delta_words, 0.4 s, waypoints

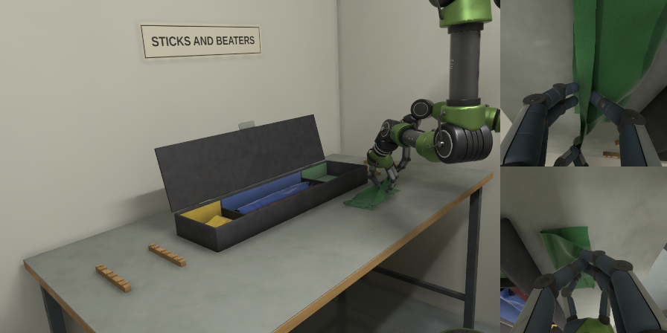R 519 402 1455, -19 97 -18, 71 1 -70, 0, tips 0 -2 145, 12 4 146, -12 3 148. L 455 452 1393, 20 96 19, -73 2 68, 13, tips 0 15 145, 12 -15 146, -12 -15 146. Base. Camera 1295, -2 24 97, 100 8 0

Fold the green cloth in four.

R right 0t500527482i500478487m500475485 L close 12t500494500i500507500m500507500 B500500500
